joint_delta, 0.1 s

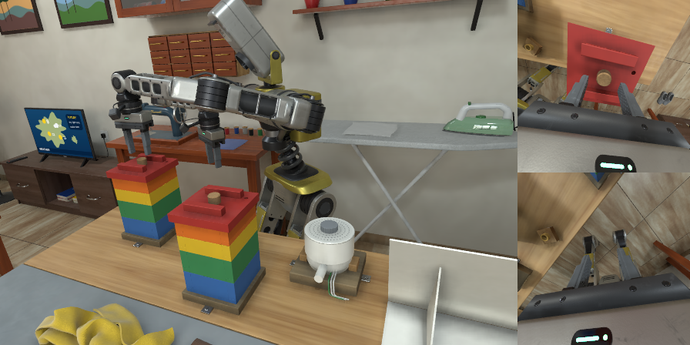R joints 99 19 -87 125 -80 90 105, 268 -18 203, 0 -1 -100, 4 -100 1, 48. L joints 110 -3 -95 55 -71 96 -87, 498 -44 292, 0 0 -100, 58 -81 0, 54. Torso joints 411. Base. Camera 668 1042 607, -44 -82 -38, -86 50 -7

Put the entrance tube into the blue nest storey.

R461408462405456472503500 L532480521437517547471500 B500500500
